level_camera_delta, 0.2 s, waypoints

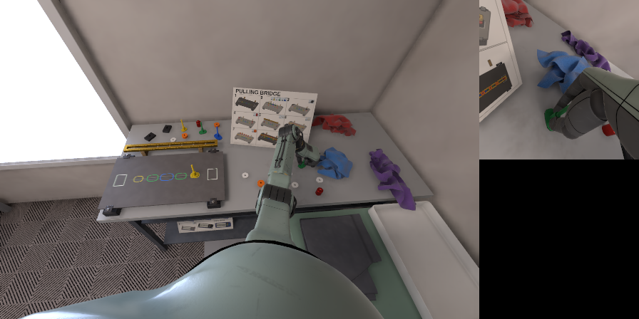R 327 800 612, 1 100 6, 100 0 -5, 1, tips 19 40 149, 22 68 150, 8 52 87, -13 49 77. Base. Head 18 52. Camera 829, 0 79 62, 100 0 0

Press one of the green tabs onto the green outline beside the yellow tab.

R500500500500500500499t502518494i503483493m500500496r500500497
